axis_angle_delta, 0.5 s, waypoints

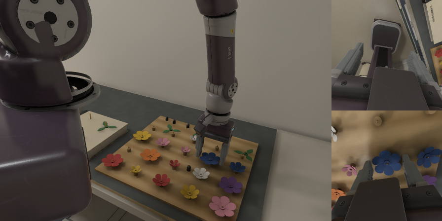R 166 -571 48, 0 1 -100, -78 -63 0, 63. L 349 29 276, 0 0 -100, 0 -100 0, 94. Base. Camera -285 -218 469, 82 -36 -44, -39 -92 4

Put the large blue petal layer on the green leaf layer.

right position: 0.0 0.0 -0.3; rotation: -0.88 -0.48 0.01 0.4; gripper: 5.8
left position: 0.0 0.0 0.0
base: 0.0 0.0 0.0
